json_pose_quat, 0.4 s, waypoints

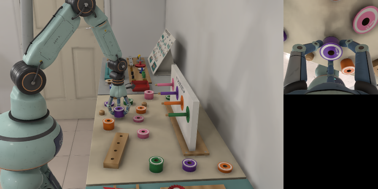R 358 212 39, 1 1 -100, 0 -100 -1, 51, tips 0 -32 146, 29 17 146, -30 17 146. Base. Camera 349 -1236 729, 8 92 -38, 100 -8 1
{"arm": {"position": [0.358, 0.212, 0.039], "rotation": [0.005, -1.000, 0.000, -0.004], "gripper": 0.051, "thumb": [0.000, -0.032, 0.146], "index": [0.029, 0.017, 0.146], "middle": [-0.030, 0.017, 0.146]}, "base": [0.000, 0.000, 0.000]}

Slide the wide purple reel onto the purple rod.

{"arm": {"position": [0.399, 0.215, 0.063], "rotation": [0.106, -0.979, 0.009, -0.173], "gripper": 0.036, "thumb": [0.000, -0.020, 0.143], "index": [0.015, 0.009, 0.141], "middle": [-0.015, 0.008, 0.141]}}
